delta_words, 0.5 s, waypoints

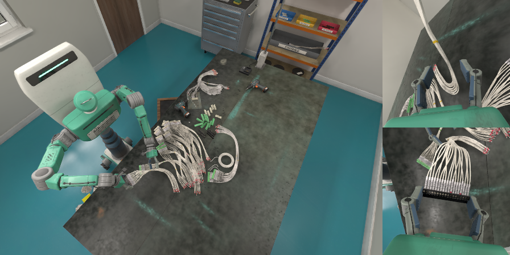R -434 1283 392, 28 93 25, 59 3 -80, 89. L -294 1410 538, 19 41 -89, -82 56 8, 58. Base. Camera 2312, 0 84 54, 100 1 0

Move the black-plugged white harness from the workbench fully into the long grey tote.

R up 1 away 1 tipaway 0 close 10 L left 1 down 4 near 8 tipnear 1 ccw 1 tipleft 1 close 40 B500500500
